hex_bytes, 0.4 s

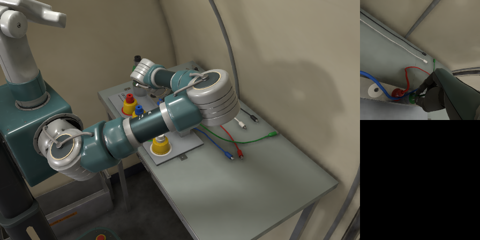R 7 725 806, 5 99 -10, 98 -3 22, 0, tips 12 37 125, 16 54 126, 6 43 70, -10 41 62, -21 40 56. Base. Camera 794, 0 67 74, 100 0 0

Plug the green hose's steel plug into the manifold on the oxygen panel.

7F2818755800800800FFF800800800800800800800800800800800800800800800800800800
